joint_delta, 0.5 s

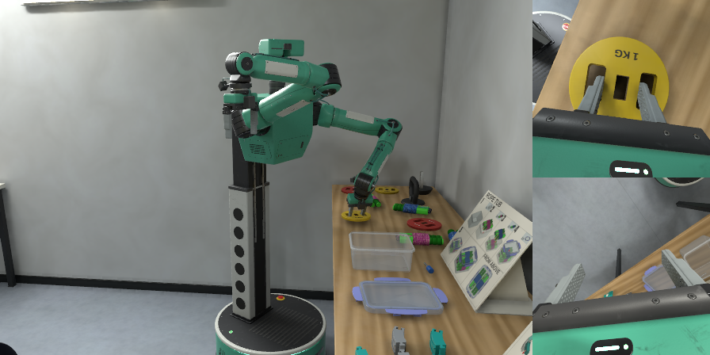R joints 114 -6 76 108 -118 -97 -107, 348 -584 514, 0 0 -100, 0 100 0, 110. L joints 77 33 -121 111 82 -83 36, 363 211 36, -34 36 -87, 72 69 0, 48. Torso joints 762. Base. Camera 1258 -1626 692, -60 77 -23, 79 61 -2

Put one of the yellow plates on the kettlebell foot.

R500501500500500500499500 L606627502590530441414486 B500500500
